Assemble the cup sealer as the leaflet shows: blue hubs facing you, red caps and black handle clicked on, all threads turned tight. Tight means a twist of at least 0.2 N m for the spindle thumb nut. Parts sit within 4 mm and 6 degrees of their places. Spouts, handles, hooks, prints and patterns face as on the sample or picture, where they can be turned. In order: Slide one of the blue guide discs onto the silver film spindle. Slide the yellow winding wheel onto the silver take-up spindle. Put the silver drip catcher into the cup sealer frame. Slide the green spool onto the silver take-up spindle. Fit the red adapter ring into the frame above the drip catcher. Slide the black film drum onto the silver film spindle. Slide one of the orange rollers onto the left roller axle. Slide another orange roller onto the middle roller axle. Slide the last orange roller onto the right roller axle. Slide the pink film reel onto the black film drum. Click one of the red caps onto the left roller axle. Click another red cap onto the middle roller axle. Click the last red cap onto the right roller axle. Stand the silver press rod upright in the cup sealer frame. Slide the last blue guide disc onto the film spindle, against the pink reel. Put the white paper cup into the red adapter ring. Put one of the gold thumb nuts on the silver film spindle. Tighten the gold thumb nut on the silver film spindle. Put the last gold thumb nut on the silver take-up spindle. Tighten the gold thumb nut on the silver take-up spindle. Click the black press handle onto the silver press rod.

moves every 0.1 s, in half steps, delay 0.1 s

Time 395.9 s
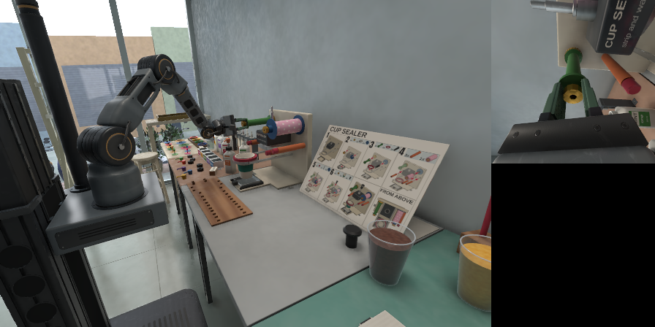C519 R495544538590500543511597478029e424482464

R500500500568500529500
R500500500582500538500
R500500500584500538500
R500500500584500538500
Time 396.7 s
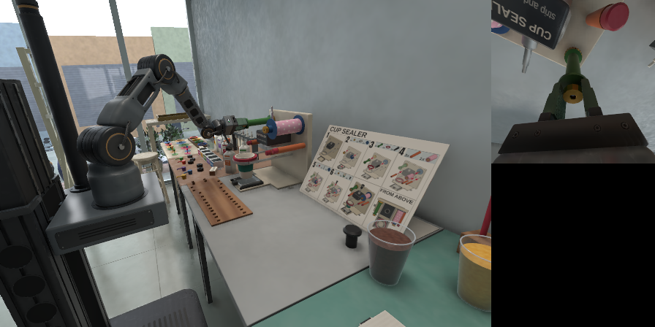C519 R495543538591499543463548580029e424482464

R500500500584500538500
R500500500584500538500
R500500500577500534510
R498500500547500520508
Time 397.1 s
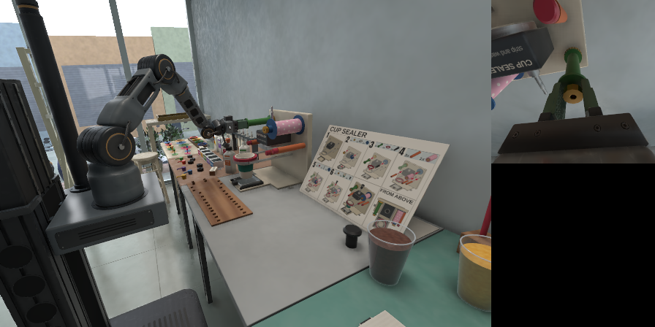C519 R495543538591499542458482589029e424482464

hold
R498500500500500500500
R500500500
hold
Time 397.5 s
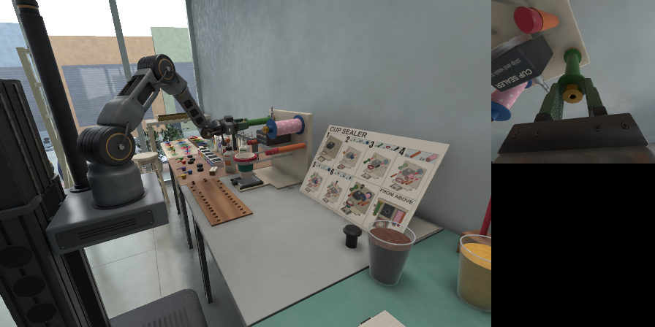C519 R495543538591499542459475588037e424482464

hold
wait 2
R500500500466500484500
R500500500432500471500
R500500500421500464500
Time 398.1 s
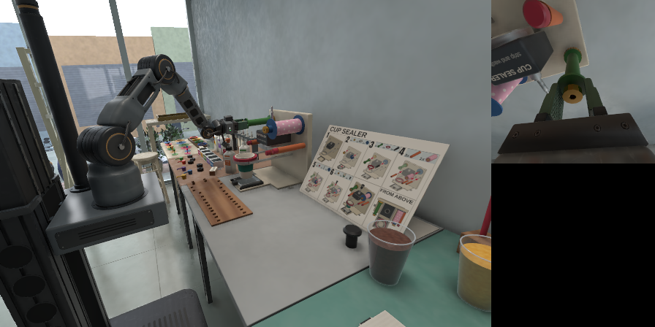C519 R495544538591500542458503590037e424482464

R500498498418500462500
R500500498416500462500
R500500500416500462500
R500500500416500462500
